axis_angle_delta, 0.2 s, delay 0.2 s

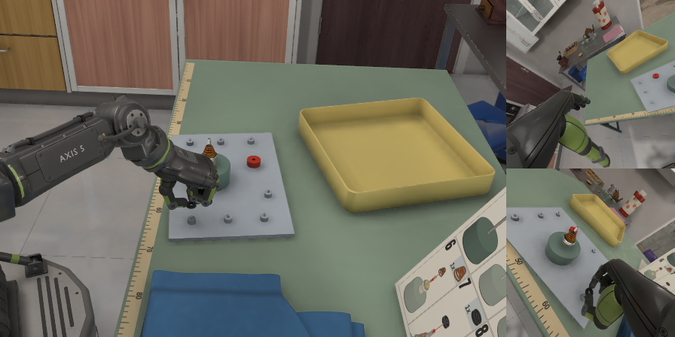R 441 -373 40, 1 0 -100, 100 2 1, 4, tips 18 32 107, 18 59 109, 7 44 64, -10 41 57, -22 41 51. L 425 36 321, 0 0 -100, -100 0 0, 96, tips 15 12 123, 21 -106 124, 4 -106 125, -13 -107 122, -28 -104 102. Base. Camera 241 -1106 674, 31 75 -59, 93 -36 4

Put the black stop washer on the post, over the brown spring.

right position: 3.4 6.6 5.4; rotation: 0.64 0.08 0.77 0.1; gripper: 0.0; thumb: 0.1 0.8 -0.5; index: 0.2 -1.1 -0.6; middle: 0.0 0.1 -0.1; ring: 0.0 0.1 -0.1; little: 0.0 0.1 -0.1
left position: 0.0 0.0 0.0; rotation: -0.99 -0.13 0.06 0.1
base: 0.0 0.0 0.0
